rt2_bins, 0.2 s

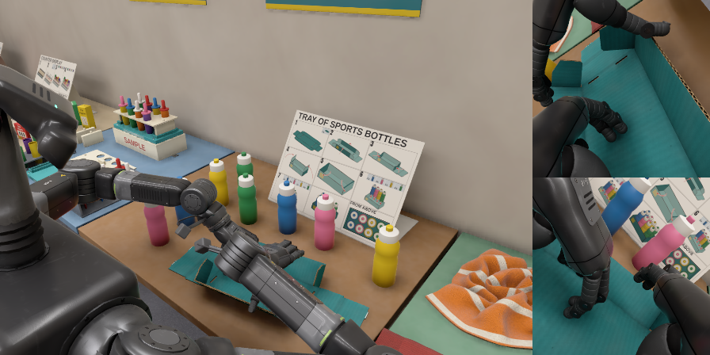R 434 -70 55, 15 2 -99, 97 18 15, 96, tips 15 -36 107, 21 130 107, 4 130 108, -12 131 104, -31 125 83. L 446 28 17, 0 0 -100, -23 97 0, 69, tips 15 -3 124, 24 -88 125, 6 -86 124, -10 -41 65, -21 -39 59. Base. Camera -103 -510 699, 68 56 -48, 61 -79 -4

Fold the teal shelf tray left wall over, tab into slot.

0 140 129 125 129 129 128 0 128 128 128 128 128 128 128 128 128 128 128 128 128 128 128 128 128 128 128 128 128 79 128 128 128 128 128 128 128 128 128 128 128 128 128 128 128 128 128 128
